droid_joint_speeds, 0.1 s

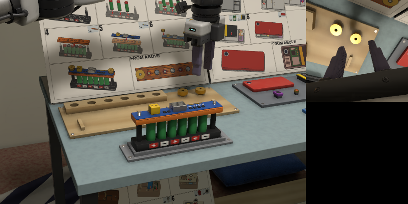R joints -26 97 97 37 81 91 -121, 939 93 79, 1 1 -100, 93 35 1, 42. Torso joints 616. Base. Camera 297 -695 438, 49 77 -41, 85 -53 1

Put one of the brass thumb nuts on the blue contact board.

[-0.11, -0.14, 0.05, 0.26, 0.05, -0.18, -0.14, 0.62, 0.000, 0.000, 0.000, 0.00]
